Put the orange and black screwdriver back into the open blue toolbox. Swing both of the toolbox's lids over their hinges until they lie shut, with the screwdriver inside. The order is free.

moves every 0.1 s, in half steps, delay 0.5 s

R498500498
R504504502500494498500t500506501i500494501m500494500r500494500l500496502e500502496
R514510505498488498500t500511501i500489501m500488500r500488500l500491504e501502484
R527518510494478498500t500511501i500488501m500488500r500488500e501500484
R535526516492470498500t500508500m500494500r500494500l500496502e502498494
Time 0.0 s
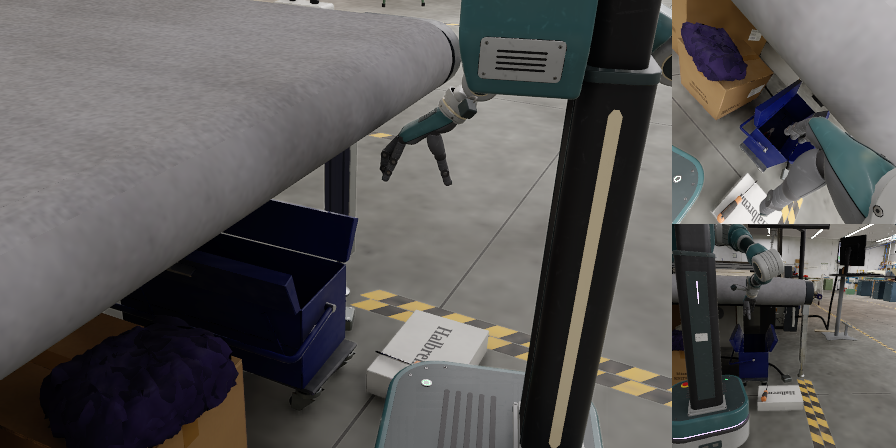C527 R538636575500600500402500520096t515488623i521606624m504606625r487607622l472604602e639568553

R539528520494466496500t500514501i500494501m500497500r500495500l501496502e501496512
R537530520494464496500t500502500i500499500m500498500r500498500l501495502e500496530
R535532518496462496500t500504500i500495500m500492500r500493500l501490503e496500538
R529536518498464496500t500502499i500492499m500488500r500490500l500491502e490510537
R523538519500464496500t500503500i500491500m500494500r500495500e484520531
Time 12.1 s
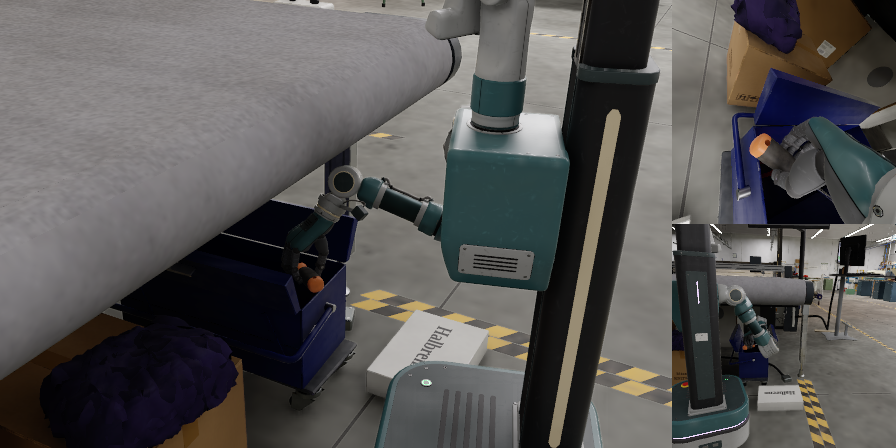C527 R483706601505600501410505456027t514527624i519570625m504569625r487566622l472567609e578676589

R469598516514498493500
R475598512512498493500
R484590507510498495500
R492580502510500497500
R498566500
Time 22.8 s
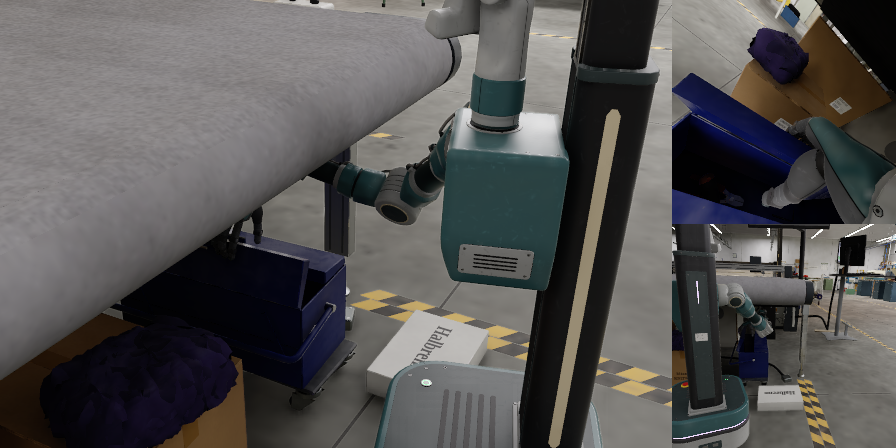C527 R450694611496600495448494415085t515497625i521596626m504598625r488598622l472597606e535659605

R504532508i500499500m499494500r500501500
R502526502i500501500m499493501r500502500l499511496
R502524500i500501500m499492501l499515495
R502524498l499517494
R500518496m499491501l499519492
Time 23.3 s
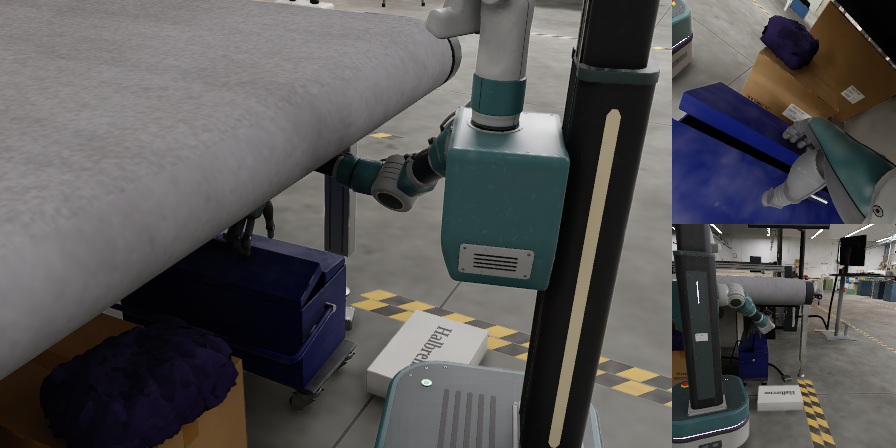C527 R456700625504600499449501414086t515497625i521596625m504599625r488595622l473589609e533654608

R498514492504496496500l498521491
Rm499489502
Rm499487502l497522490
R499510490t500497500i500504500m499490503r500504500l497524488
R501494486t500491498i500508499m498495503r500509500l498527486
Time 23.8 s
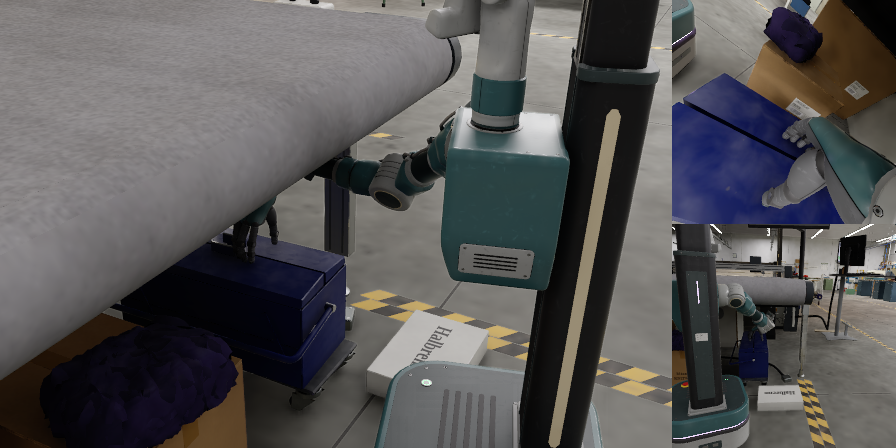C527 R457705628505600498448501414086t515497625i521596625m504600624r488597622l473586610e532653608

R505472480508494494500i500508499m499496504r500509500l498528484
R518448471502494496500i500505499m500496503l498528483
R534436466492494498500m501496502l497527481
R553440475480498501500m501505498l500498501
R563454478472498506500m501507497l501490508
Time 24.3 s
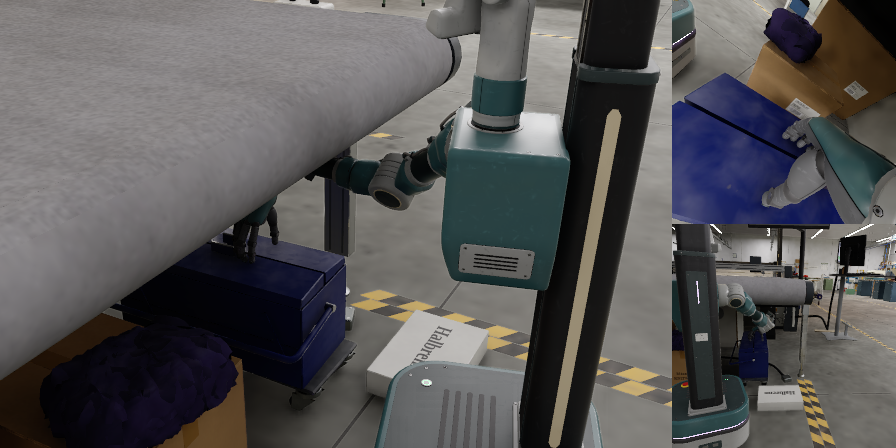C527 R457705628505600498448501414088t515496625i521597625m504602624r487598622l473588609e532653608

R565466480468500506500m501506498l501489508e563506514
R557470481468500506500e561498518
R543476483476500503500e545494515
R527484486484498503500l500499501e529496508
R511492491e512496503
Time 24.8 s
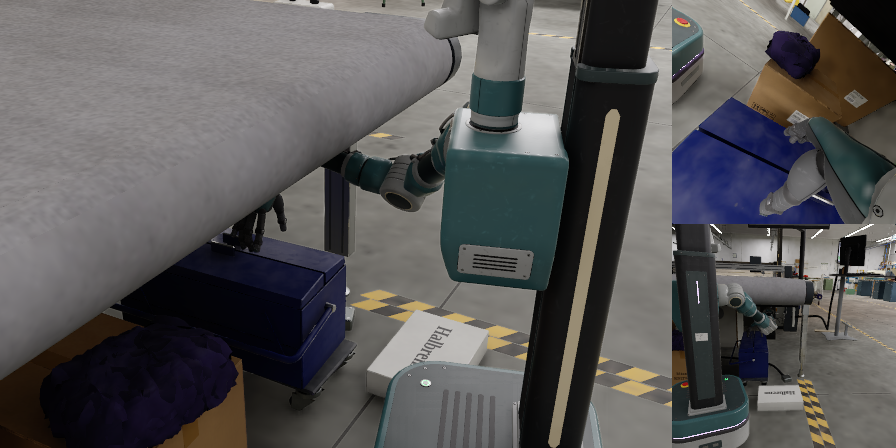C527 R463693622506599492450496413096t515488623i521604625m503600627r487607622l471616594e539655610

hold
hold
hold
Rl500501500
R502498498
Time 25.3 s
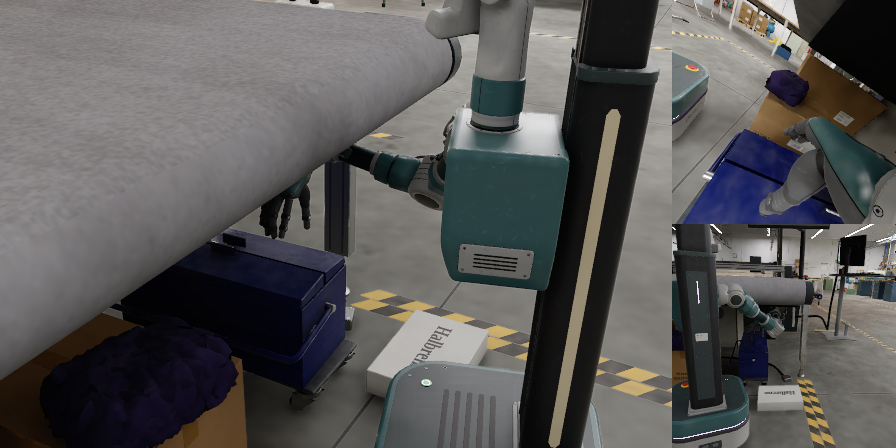C527 R476686617501595470451474417096t515488623i521604625m504606625r487607622l472605602e554655613

R502498496
hold
hold
hold
hold
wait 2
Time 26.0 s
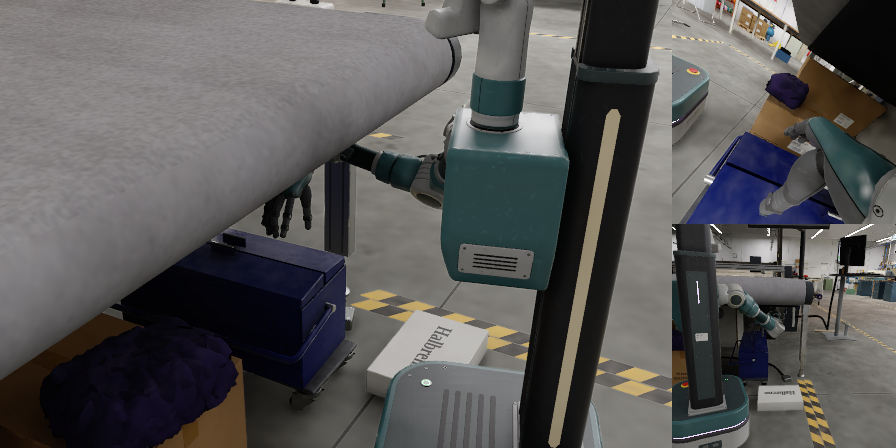C527 R477686616501595469451473417096t515488623i521604625m504606625r487607622l472603603e554655614

hold
hold
hold
hold
hold
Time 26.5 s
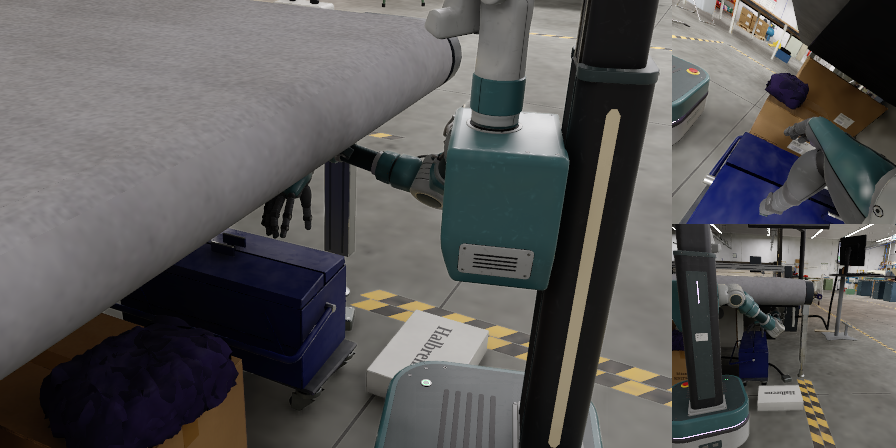C527 R477686616501595469451473417096t515488623i521604625m504606625r487607622l472603603e554655614

hold
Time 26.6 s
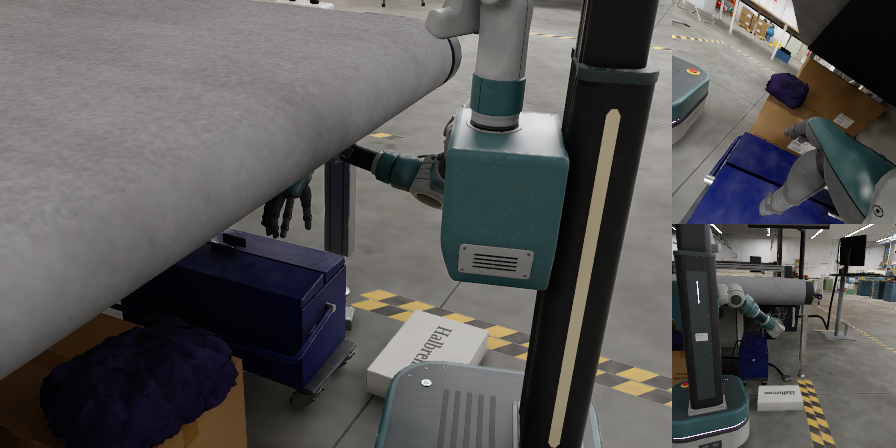C527 R477686616501595469451473417096t515488623i521604625m504606625r487607622l472603603e554655614

hold
hold
hold
hold
hold
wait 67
done
